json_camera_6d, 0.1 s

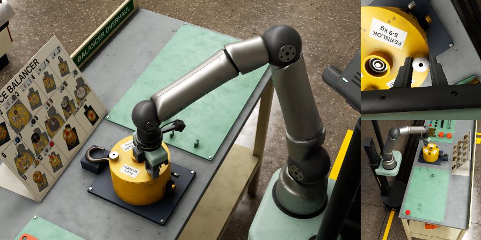R -78 139 1447, 1 67 74, 52 63 -58, 26. Camera 2236, -1 -67 -74
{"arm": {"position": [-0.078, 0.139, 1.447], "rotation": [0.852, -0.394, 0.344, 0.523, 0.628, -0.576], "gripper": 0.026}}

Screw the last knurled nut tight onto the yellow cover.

{"arm": {"position": [-0.077, 0.140, 1.448], "rotation": [0.798, -0.453, 0.397, 0.602, 0.588, -0.540], "gripper": 0.037}}
